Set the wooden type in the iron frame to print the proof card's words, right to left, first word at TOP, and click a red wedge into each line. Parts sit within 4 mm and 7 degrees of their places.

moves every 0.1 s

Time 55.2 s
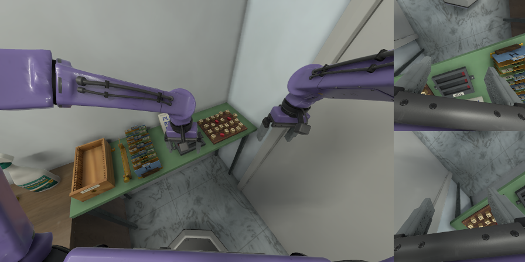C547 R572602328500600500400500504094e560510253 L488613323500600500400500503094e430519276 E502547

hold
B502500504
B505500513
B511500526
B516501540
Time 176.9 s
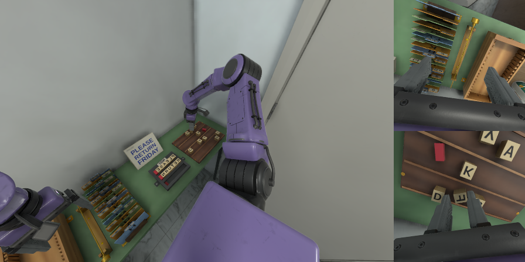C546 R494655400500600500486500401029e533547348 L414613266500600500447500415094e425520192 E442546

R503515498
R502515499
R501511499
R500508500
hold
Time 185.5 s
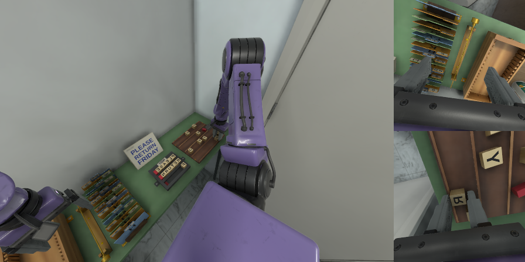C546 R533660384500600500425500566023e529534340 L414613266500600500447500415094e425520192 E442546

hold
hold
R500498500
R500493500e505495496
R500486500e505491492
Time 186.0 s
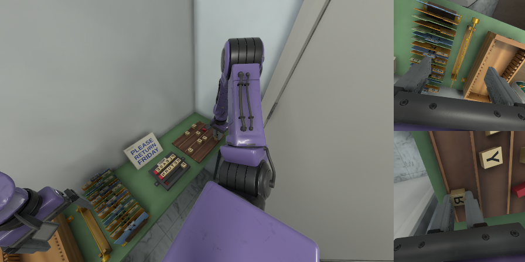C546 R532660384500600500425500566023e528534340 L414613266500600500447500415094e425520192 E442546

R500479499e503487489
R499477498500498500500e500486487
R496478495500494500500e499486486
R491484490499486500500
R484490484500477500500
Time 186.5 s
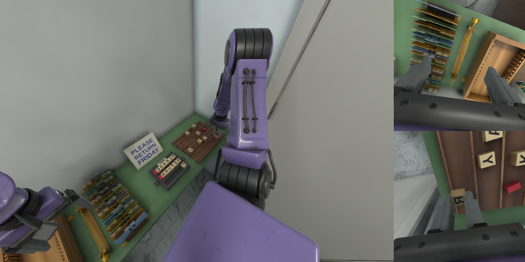C546 R532652384500600500423500564023e529528335 L414613266500600500447500415094e425520192 E442546

R478495478500466500500
R474497474500458500500
R471499471499452500500
R471499471499450500500
R470500471500449500500
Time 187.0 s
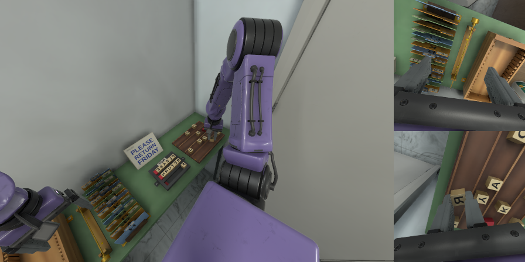C546 R521650373501600500401501510023e529524330 L414613266500600500447500415094e425520192 E442546

R470500471500449500500
R470500470500449500500
R470499470500449500500
R470499470500449500500
R471500470500448500500e504498497
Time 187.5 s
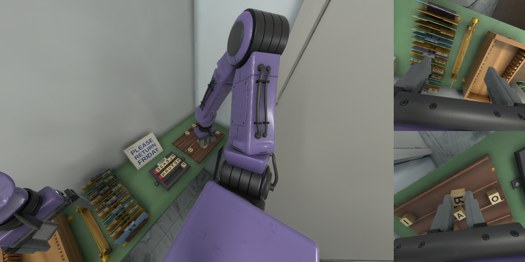C546 R510650363501600500414501448023e529521326 L414613266500600500447500415094e425520192 E442546

R471500470499448501500e504499499
R470500470499449501500e503500500
R470500470499449500500e499500501
R470500470500449500500e497501502
R471500470500449500500e497502503
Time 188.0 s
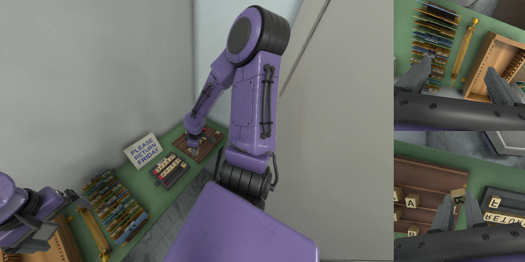C546 R498650351500600500470500405023e529521326 L414613266500600500447500415094e425520192 E442546

R471500470500449500500e496503504
R471500470500449501500
R470500470500449501500
R471502471500451500500
R472505472500455500500
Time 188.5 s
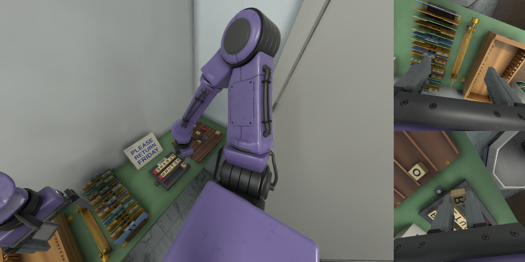C546 R485651338500600500547500412023e526523328 L414613266500600500447500415094e425520192 E442546

R476507476500463500500
R482507482499473501500
R489505489499483501500
R494503494
R498501498500496500500
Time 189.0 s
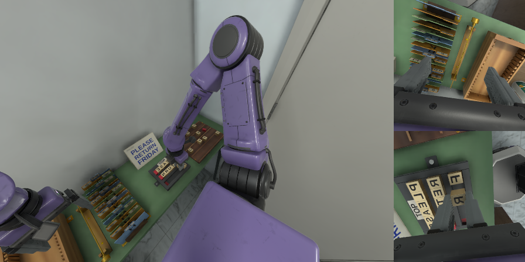C546 R479653331500600500575500434023e521525331 L414613266500600500447500415094e425520192 E442546

hold
hold
hold
R500505500e496503503
R500510500e490505504
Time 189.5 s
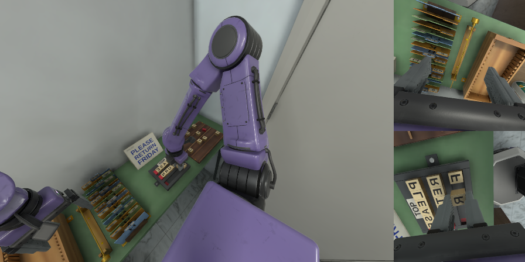C546 R478653331500600500577500436023e521526331 L414613266500600500447500415094e425520192 E442546

R500515500e485506505
R500516500e483506503
R501515501e485506503
R502513502e488506502
R503509504e493504502
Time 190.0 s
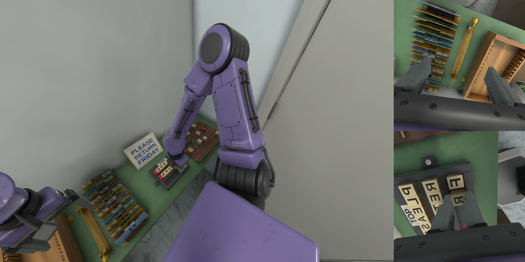C546 R479659331500600500577500436023e515528333 L414613266500600500447500415094e425520192 E442546

R503506504e496503502
R503503503e499501502
R502502502500500500510e499501501
R501501501500500500507e500501501
hold
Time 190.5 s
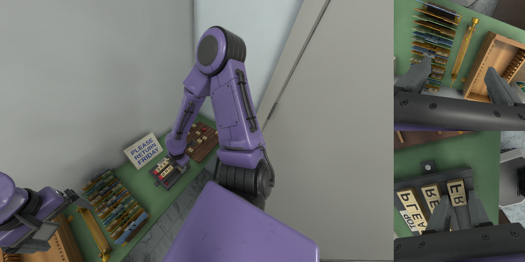C546 R479661332500600500577500436033e514529333 L414613266500600500447500415094e425520192 E442546

hold
hold
R500496500
R501491500500501500500
R503485503500505500500
R507481508500510500500
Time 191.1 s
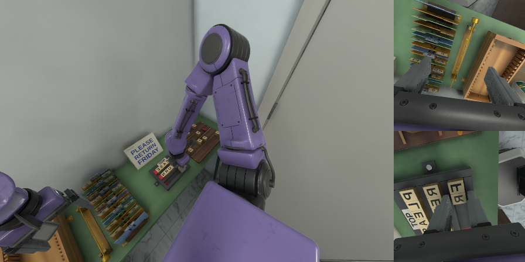C546 R480659332500600500576500435030e517528333 L414613266500600500447500415094e425520192 E442546

R514481516500520500500
R522484524500531500500
R528489531500542500500
R531493535500549500500e520493493
R532496537500553500500e515495495
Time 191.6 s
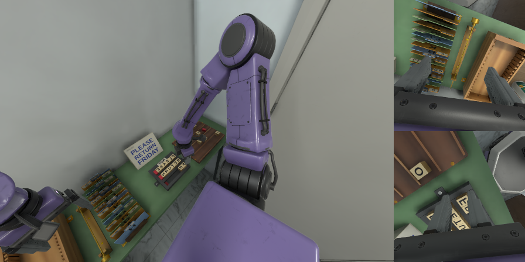C546 R487653340500600500548500412030e527524330 L414613266500600500447500415094e425520192 E442546

R532498538500555500500e512497497
R533499538500556499500e508499498
R533500538500556499500e506500499
R533500537500556499500e505501501
R533500538501555500500
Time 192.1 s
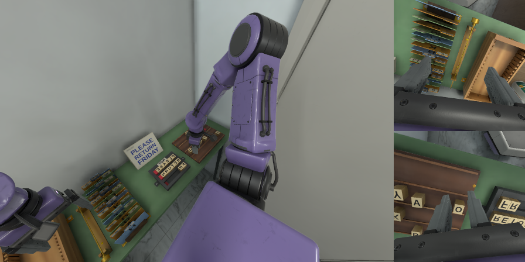C546 R501652357500600499466500406030e531524330 L414613266500600500447500415094e425520192 E442546

R533500538501555500500
R533500538500555500500
R533499538500556500500
R534499538500556500500
R534500538500555499500
